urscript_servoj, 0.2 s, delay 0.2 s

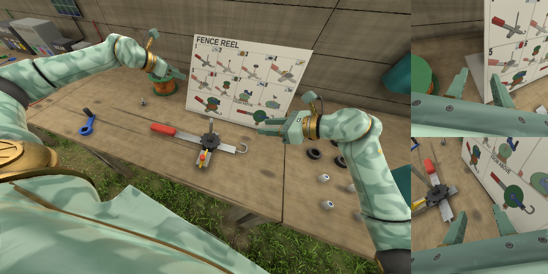R joints 51 21 -37 98 -131 84 -57, 540 -1 88, 16 80 -58, 98 -20 0, 48. L joints 67 79 -57 103 -104 44 -15, 593 390 153, 73 -34 -60, -41 -91 1, 43. Torso joints 268. Base. Camera 160 35 454, 53 28 -80, 47 -88 0
servoj([0.8981, 0.3585, -0.6490, 1.7114, -2.2946, 1.4698, -0.9950]) # right
rq_move(144) # right
servoj([1.1774, 1.3776, -1.0009, 1.8020, -1.8204, 0.7764, -0.2573]) # left
rq_move(156) # left
set_torso([0.268])
set_base([0.000, 0.000, 0.0000])

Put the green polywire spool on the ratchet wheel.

servoj([0.9008, 0.3589, -0.6485, 1.7139, -2.2948, 1.4722, -0.9928]) # right
servoj([1.2662, 1.3745, -1.0851, 1.7169, -2.1333, 0.7721, 0.1469]) # left
set_torso([0.267])
set_base([0.000, 0.000, 0.0001])
